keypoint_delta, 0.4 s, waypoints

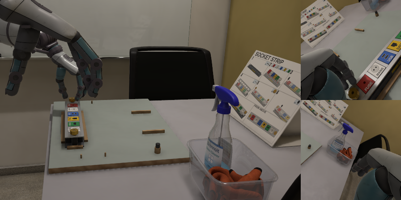R -173 175 599, 0 100 0, 97 0 24, 119, tips 21 -14 152, 30 130 154, 6 130 155. L -292 401 1258, 0 100 -1, -99 0 15, 32, tips 21 -32 153, 34 -84 155, 9 -84 154. Base. Camera 487, 1 31 95, 100 -5 0

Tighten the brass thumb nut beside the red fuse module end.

R500500500t500500500i500500500m500500500 L500500497509500475492500531t500501500i500500500m500501500 B500500500
